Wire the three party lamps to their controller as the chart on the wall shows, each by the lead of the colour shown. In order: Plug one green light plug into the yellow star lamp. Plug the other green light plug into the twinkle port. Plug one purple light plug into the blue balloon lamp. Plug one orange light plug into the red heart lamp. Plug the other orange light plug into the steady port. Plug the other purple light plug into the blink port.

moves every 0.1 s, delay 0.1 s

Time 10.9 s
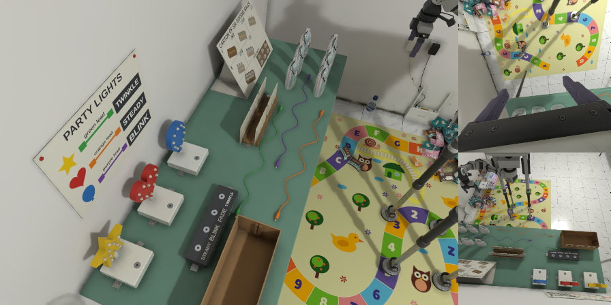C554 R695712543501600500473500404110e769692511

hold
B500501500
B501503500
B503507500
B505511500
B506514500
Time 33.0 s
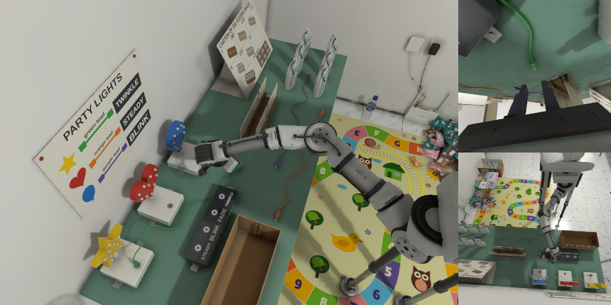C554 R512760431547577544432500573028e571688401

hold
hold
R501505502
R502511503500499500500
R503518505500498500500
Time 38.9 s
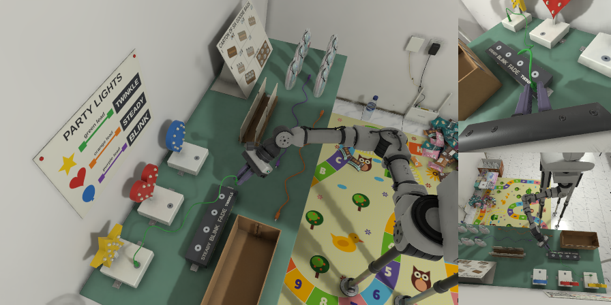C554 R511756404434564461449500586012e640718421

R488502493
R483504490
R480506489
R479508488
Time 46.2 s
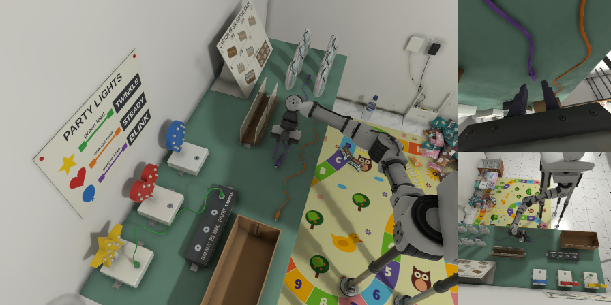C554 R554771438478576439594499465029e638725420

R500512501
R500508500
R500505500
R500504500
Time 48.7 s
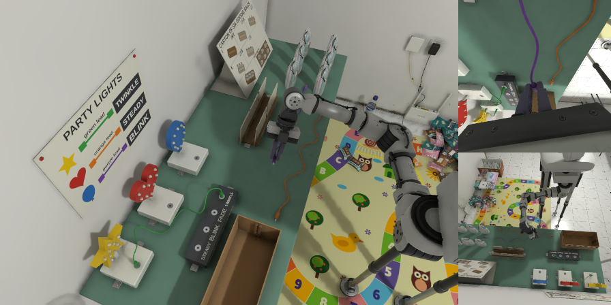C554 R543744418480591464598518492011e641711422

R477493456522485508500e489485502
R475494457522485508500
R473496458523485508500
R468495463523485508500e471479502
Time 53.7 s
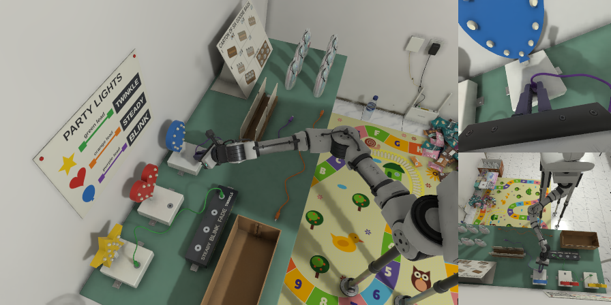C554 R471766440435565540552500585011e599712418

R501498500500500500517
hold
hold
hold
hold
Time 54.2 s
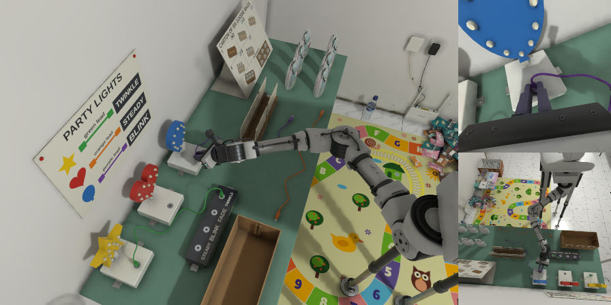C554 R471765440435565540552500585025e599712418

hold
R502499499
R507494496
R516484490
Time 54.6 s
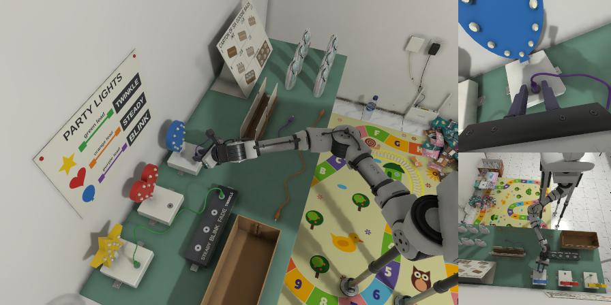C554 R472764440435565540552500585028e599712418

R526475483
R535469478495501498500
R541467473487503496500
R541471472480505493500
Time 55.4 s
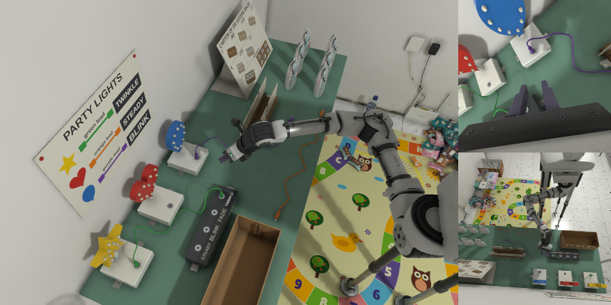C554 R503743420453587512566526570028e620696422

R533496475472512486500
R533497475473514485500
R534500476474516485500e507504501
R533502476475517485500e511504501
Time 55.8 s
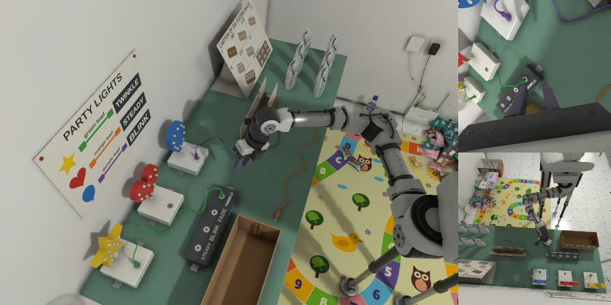C554 R515742411469594488582533546028e622697422

R533503476476519485500e514505500
R533504476477521486500e520508500
R532504477479523487500e524512500
R532504477480523488500e529513499
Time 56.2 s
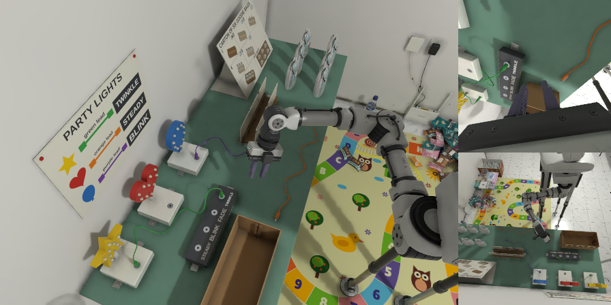C554 R531744400481590461597522504028e632701423

R532508476480524490500e537513497
R533512475481524491500e542514494
R534515472483523493500
R527521472487518495500
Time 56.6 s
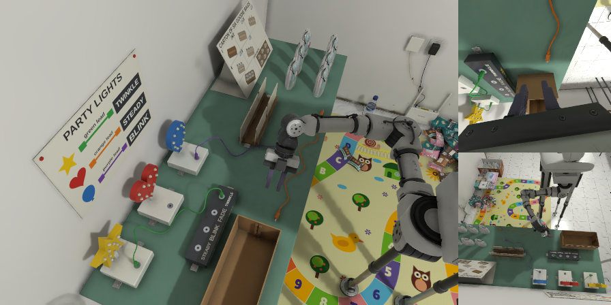C554 R543748390477582447595508470028e644705421

R514528476492512497500
R503529483495506498500e507514496
R499521490
R498512495
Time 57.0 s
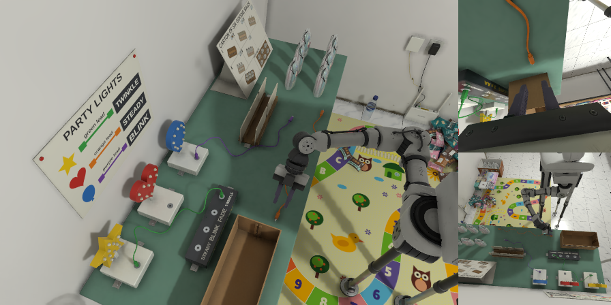C554 R549758381471577442589500455028e656714418

hold
R500501500
hold
hold
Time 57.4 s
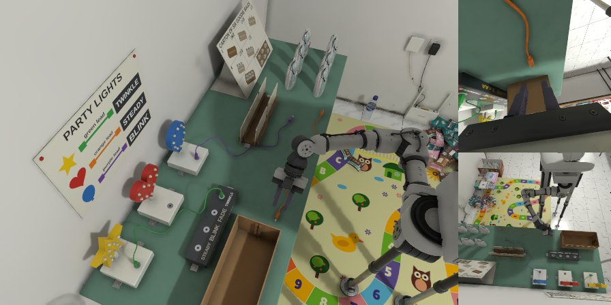C554 R548760380471576442589500455028e655715418

R500505500
R500511500
R499517500500499500500
R499522500500498500500
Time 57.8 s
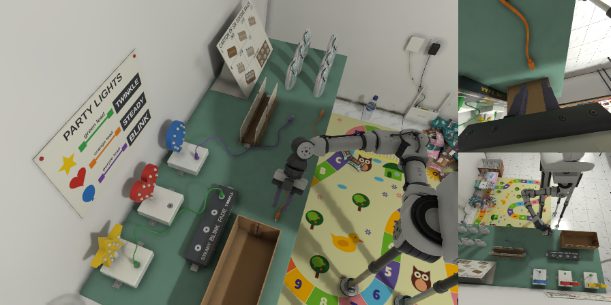C554 R548763380472577442590500456028e655716418

R500523500e497509499
R500522500500499500500e498507499
R500518500
R500515500
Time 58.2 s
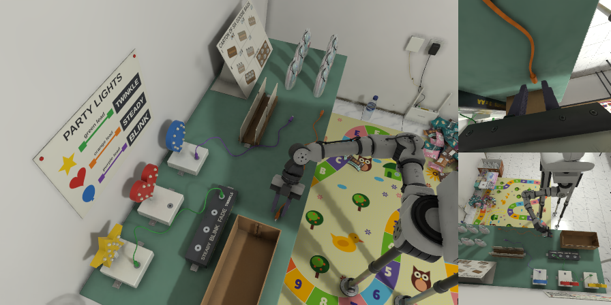C554 R548774380473576441591500458028e654722417

R500510501
R500507501
R500504500
R500504500
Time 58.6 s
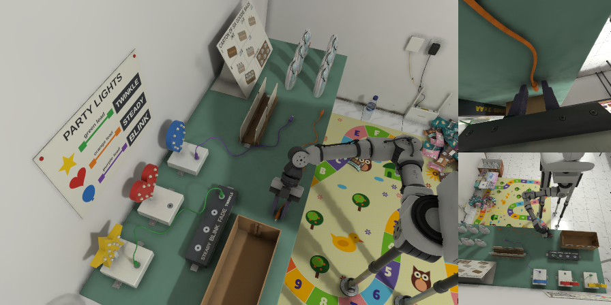C554 R548776380473576441591500458028e654723417

hold
hold
R500504500501500500472
hold
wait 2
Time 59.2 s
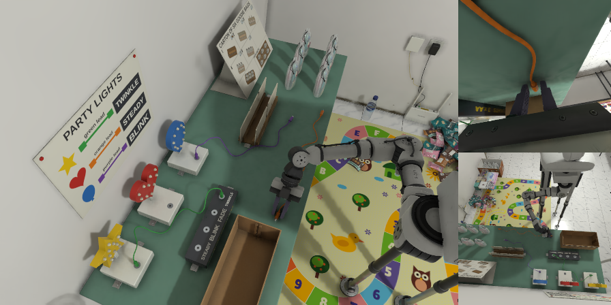C554 R549776380473576441591500458016e654723417

hold
hold
R499500500
R499493500
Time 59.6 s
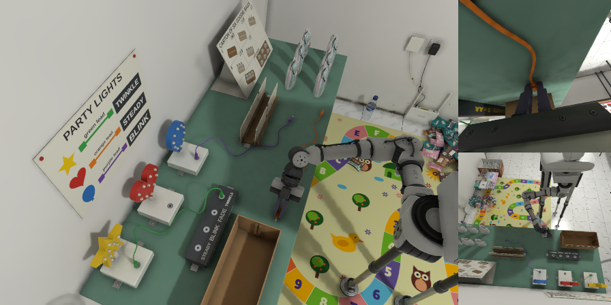C554 R549776380473576441591500458011e654723417

R499478500e498486503
R500460500501499500500e498479504
R496449499503495500500e492472507
R489444498507490501500e479465510
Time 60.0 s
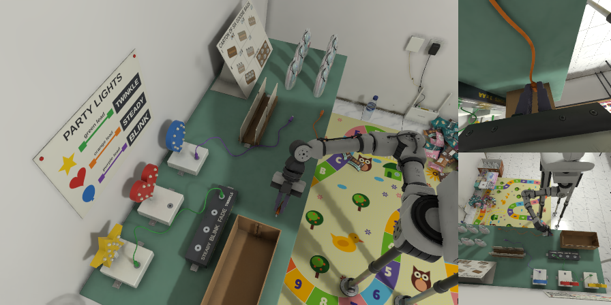C554 R548761380474578443592501460011e653715419

R480448497512485503500
R470458495516481504500
R463471494518479505500e444464506
R458480495520479506500e445467502
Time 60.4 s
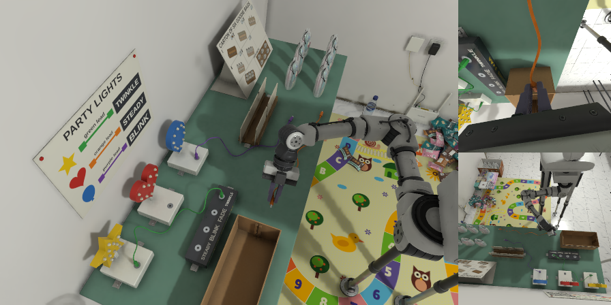C554 R536743379484588456598512487011e634699423

R457485496521480508500e448470497
R456489496522481509500e453472494
R455493496523483510500e455474490
R454495496525485510500
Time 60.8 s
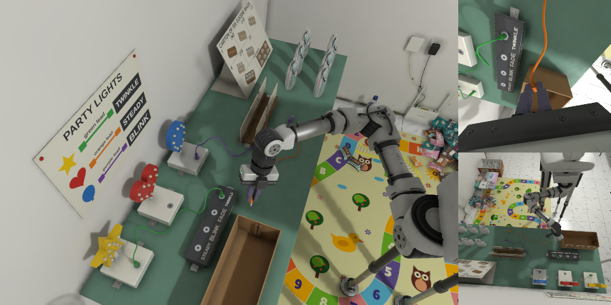C554 R517738377482596481595522521011e612687420

R454496497526487511500
R454498496527488511500
R453499497528491510500e459476478
R453500497529493510500e456485476
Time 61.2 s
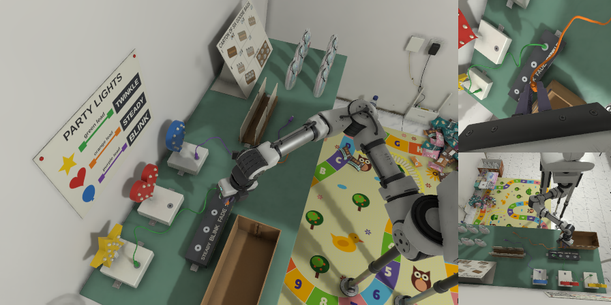C554 R497737375468594514586522547011e594677412

R453502497529494509500e454498476
R452506497529495508500
R451512497527497507500
R451519497524498506500
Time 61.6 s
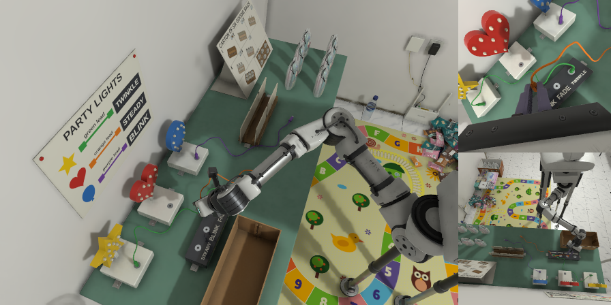C554 R476738374456576547580509560011e573677399

R457527498518498504500
R467533499511499502500
R479531500506500501500
R488523500e489514491
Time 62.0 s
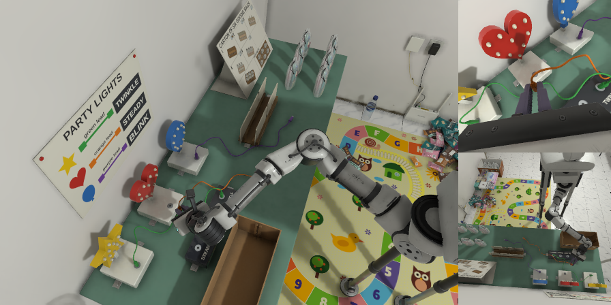C554 R461750372453564560578500562011e559685388

R495514501e496505496
hold
R500502501
hold
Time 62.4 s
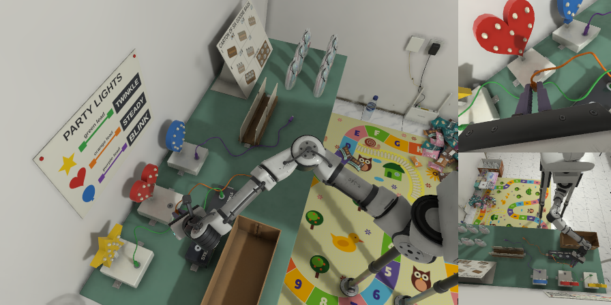C554 R460753373452564560578500562011e558687387

R500501500
hold
R500501501
R496501506
R492502513
R488505519
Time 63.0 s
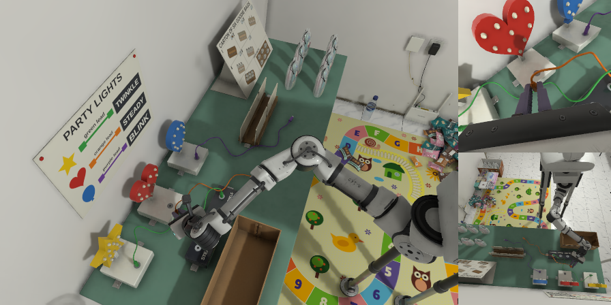C554 R459754374452564560578500562011e558687387

R485508523
R485510523
R487511521499499500500
R490513515
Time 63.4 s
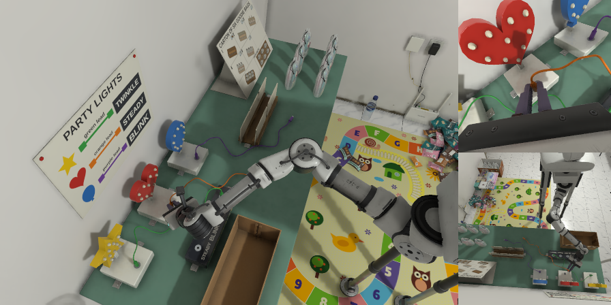C554 R453757384453565560578499562011e557692387

R494513510
R497511504
R499508502
R500507500
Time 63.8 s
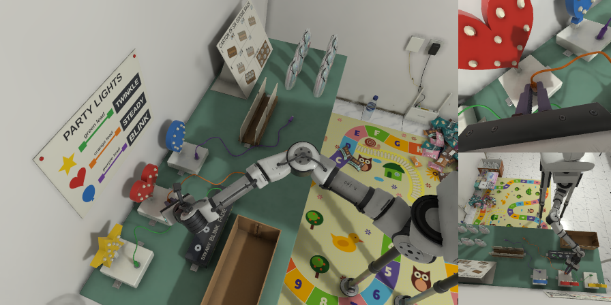C554 R450762387452565559578500563011e557695387

R500507500
R500508500
R500511500e497502497
R500514500e497503497
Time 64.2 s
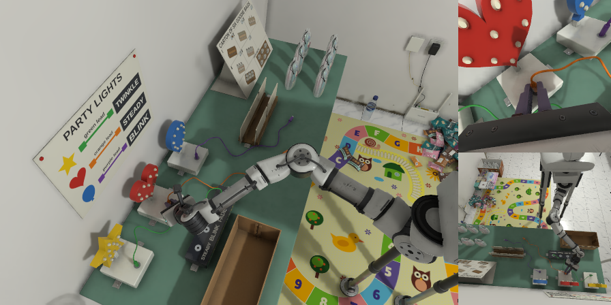C554 R450764387452564560578500563011e556697387

R500516500e497508498
hold
R500512500
hold
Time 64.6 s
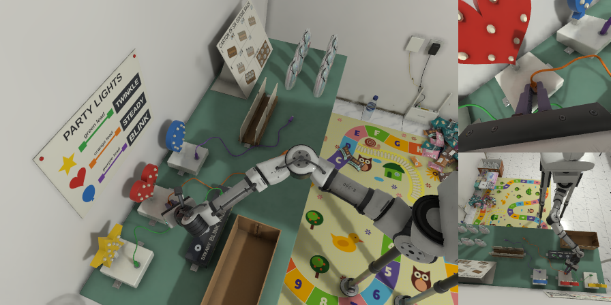C554 R450766387451563561578500563011e556697386

hold
R500507500
R500503500
R500501500
R500499500
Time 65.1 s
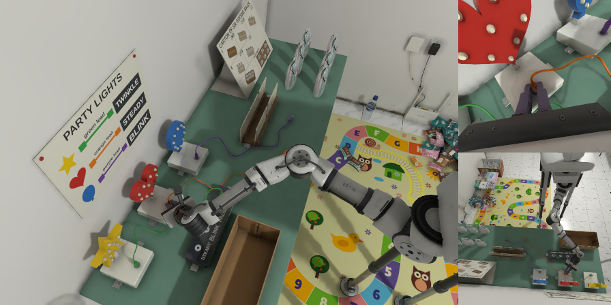C554 R450766387452564560578500563011e556697387

R500498500
hold
hold
R500498500500501500517
hold
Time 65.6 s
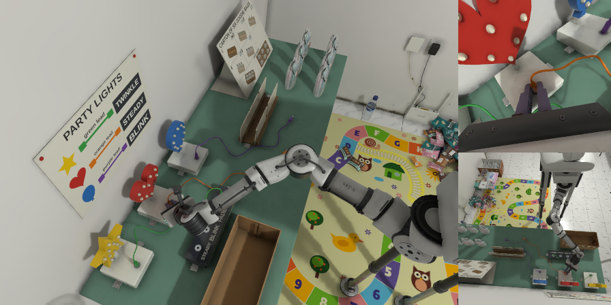C554 R450766387452565559578500563011e556697387

hold
hold
hold
hold
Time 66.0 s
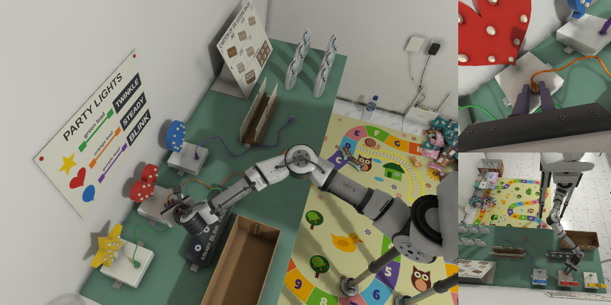C554 R450765387453565560578500562028e556697387

R502499498
R506494493
R513484487
R523473481499500500500
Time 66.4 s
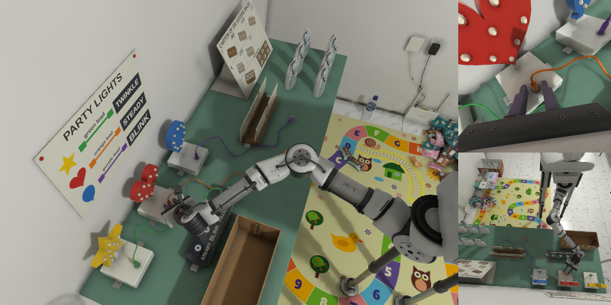C554 R452763385453565560578500562028e557694388

R534467487494504502500e521472518
R544467503486511505500e534475530
R546473517478518508500e543485537
R542480524472524509500e545495536
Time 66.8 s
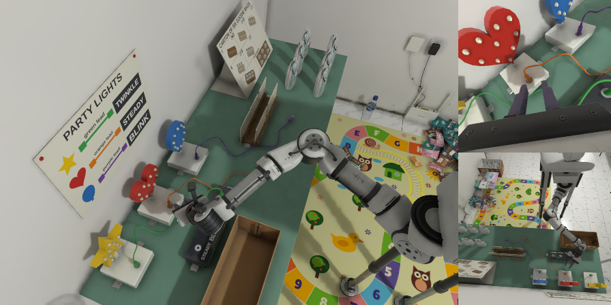C554 R468750383455570555584513553028e570685399

R535486524469529508500e540504530
R530490522468532507500e534511525
R527493521468534506500e530515521
R526495521470535504500e526516517
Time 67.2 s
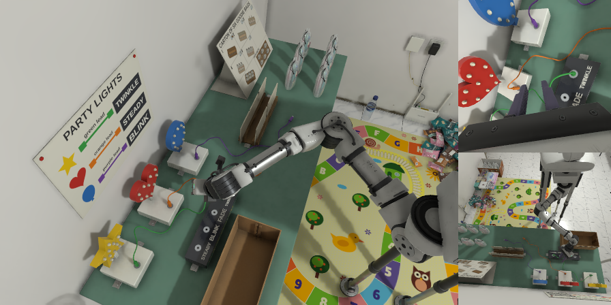C554 R481744391464585539593535510028e582686409

R526496520472537501500e522514513
R526497520473538499500e518511510
R525498520476539497500e516510508
R525499520479540495500e512508506
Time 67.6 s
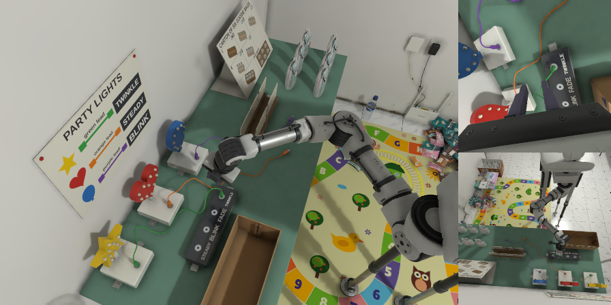C554 R492742400476596517579529446028e593692415

R526500520482542493500e512505505
R526501521485543491500e511503504
R526501521488543490500e509500503
R526501520492543489500e507497502
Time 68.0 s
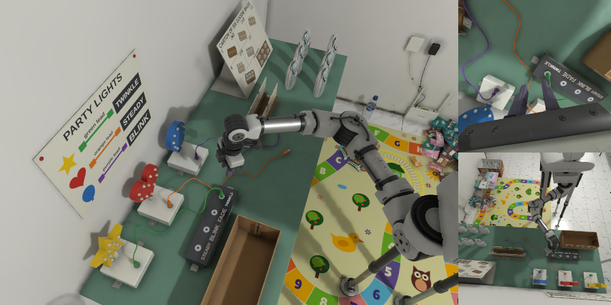C554 R504742410492600499524501403028e599695418

R527502520496544488500e506496502
R527503520500544487500e505492501
R527503521504544487500e506489500
R527503521508544488500e507488500
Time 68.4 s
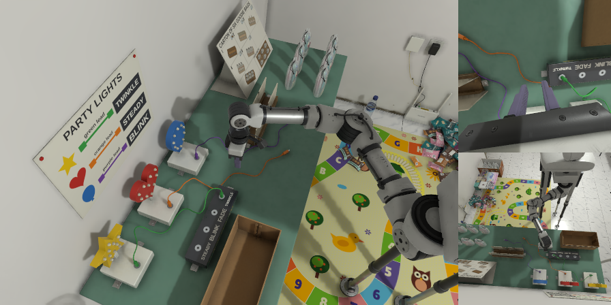C554 R514743418505600495467497406028e601693418

R527502520512544489500
R527502519515543490500
R527504520518542492500
R528503520521541494500e509486500
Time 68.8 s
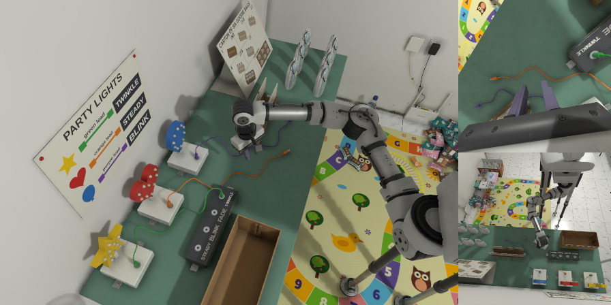C554 R528744428522597505414522453028e605687418

R528503519524540496500e509484499
R528503519526539497500e509487499
R529505520527537499500e510489499
R531505521528536501500e512490500
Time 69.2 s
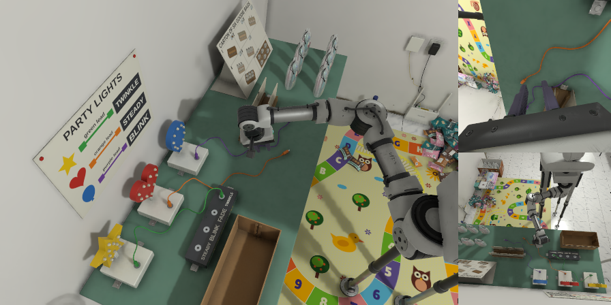C554 R538746435533592521406532510028e608683418

R535508524528533503500e515493501
R538512527527529504500e519496502
R536519526522523504500
R528525521515515503500
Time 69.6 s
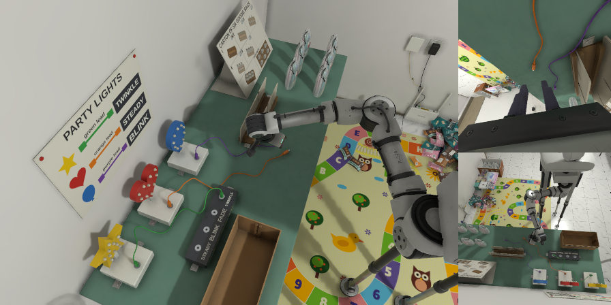C554 R555750447545580539426509567028e617680419

R519526514508508502500
R511521508
R505512504501501500500
hold
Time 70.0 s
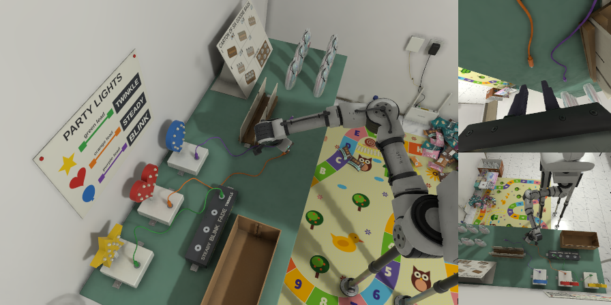C554 R563760452548577543433500575028e620685421

hold
hold
R500500500
R500501500
R500505501
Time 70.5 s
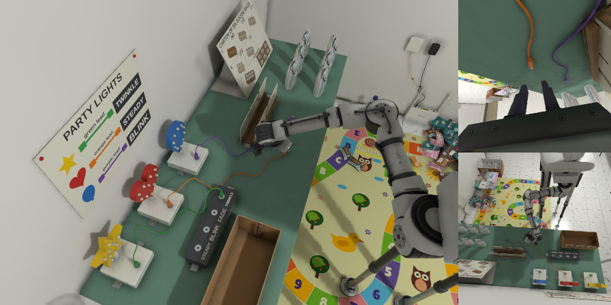C554 R563760453548577543434500575028e620685421

R501511501500501500500e497502500
R501517501500502500500e496507501
R502521502500503500500e496513502
R502523502500503500500e496515502
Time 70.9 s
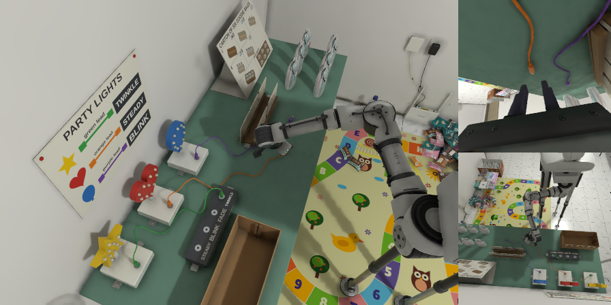C554 R563767453549577541436500577028e618689421

R502522502500502500500
R501518501500501500500
R500514500
R500510500
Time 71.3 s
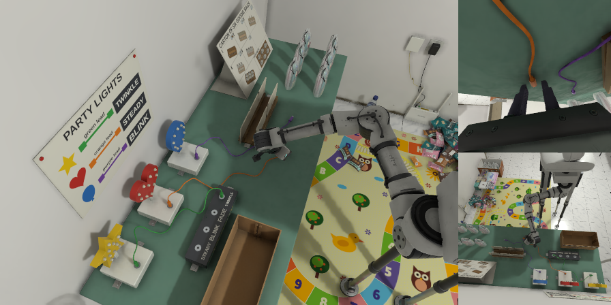C554 R564775454550577540437500578028e617694422

R500507500
R500504500
R500504500
hold
hold
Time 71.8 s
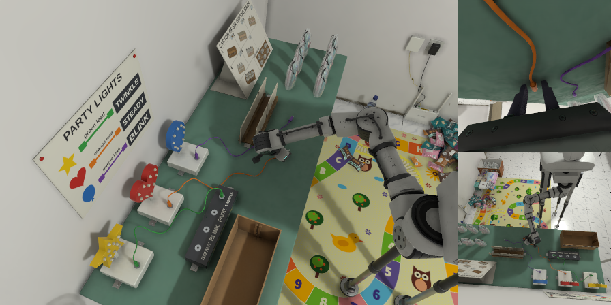C554 R564776454550576541437500578028e616695422

R500504500500500501472
hold
hold
hold
hold
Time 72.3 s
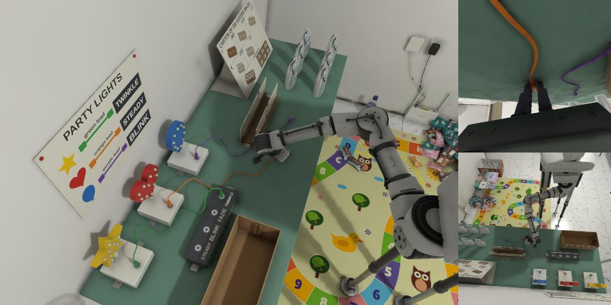C554 R564776453550576540437500578012e617695422

hold
R499500502
R499494502
R500479501500500500500e503486499
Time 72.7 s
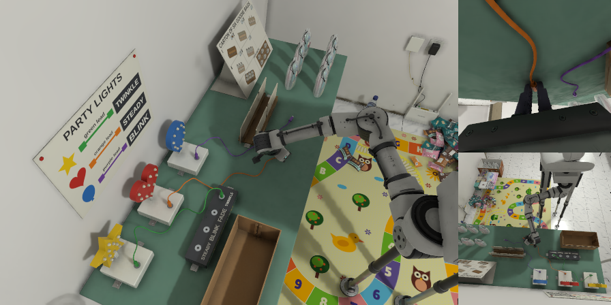C554 R564776453550577541437500578012e617695422

R500460499e505475497
R496447497498499501500e505468495
R488442495496497502500e503469494
R475444489494495503500e493474493
